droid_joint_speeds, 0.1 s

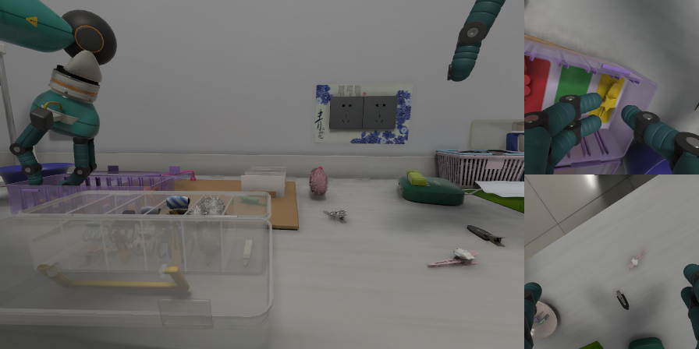R joints 137 52 -71 105 112 -98 -4, 439 -33 942, 0 0 -100, 0 100 0, 126, tips 0 -75 146, 12 74 147, -12 74 147. L joints 134 130 -110 122 -101 98 155, 301 570 803, -20 35 -91, -69 61 39, 18, tips 0 18 146, 12 -17 147, -12 -17 146. Torso joints 306. Base. Head 34 10. Camera 163 53 885, 81 56 -17, 56 -83 0

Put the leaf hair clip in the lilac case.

[0.00, 0.00, 0.00, 0.00, 0.00, 0.00, 0.00, 0.00, 0.000, 0.000, 0.000, 0.000, 0.000, 0.000, 0.000, 0.000, 0.000, 0.05, -0.07, 0.41, -0.05, 0.26, 0.39, -0.38, 0.80, 0.000, 0.000, 0.000, 0.000, 0.000, 0.000, 0.000, 0.000, 0.000, 0.000, 0.000, 0.000, 0.00, 0.00, 0.00]
